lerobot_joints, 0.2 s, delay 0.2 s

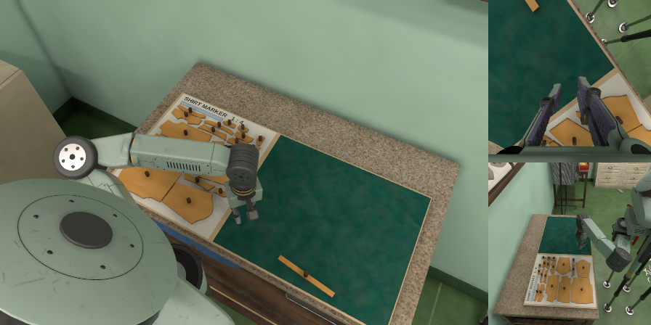R joints -82 109 70 140 63 88 65, 505 30 79, 0 1 -100, -81 59 1, 28. Torso joints 617. Base. Camera 136 -262 1042, 44 34 -84, 59 -81 -2
{"j1.pos": -82.0, "j2.pos": 109.4, "j3.pos": 69.9, "j4.pos": 140.5, "j5.pos": 62.6, "j6.pos": 87.8, "j7.pos": 64.6, "grip.pos": 23, "t1.pos": 617.4, "forward.pos": 0.0, "left.pos": 0.0, "turn_left.pos": 0.0}

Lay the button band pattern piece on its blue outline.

{"j1.pos": -56.4, "j2.pos": 108.7, "j3.pos": 70.9, "j4.pos": 139.0, "j5.pos": 63.5, "j6.pos": 87.9, "j7.pos": 42.0, "grip.pos": 23, "t1.pos": 617.3, "forward.pos": -0.1, "left.pos": 0.1, "turn_left.pos": 0.0}
